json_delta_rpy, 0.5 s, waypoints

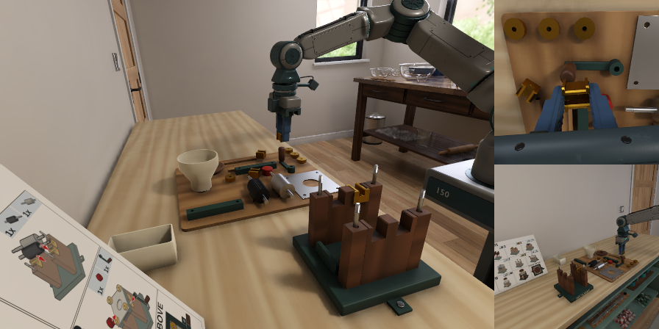R 504 -337 106, 3 -5 -100, -6 100 -5, 26. Base. Camera 824 374 342, -25 -89 -39, -95 30 -6

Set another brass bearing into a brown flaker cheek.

{"arm": {"position": {"x": 35.8, "y": 186.8, "z": 54.5}, "rotation": {"roll": -4.3, "pitch": -3.1, "yaw": -2.2}, "grip": 0.14}}
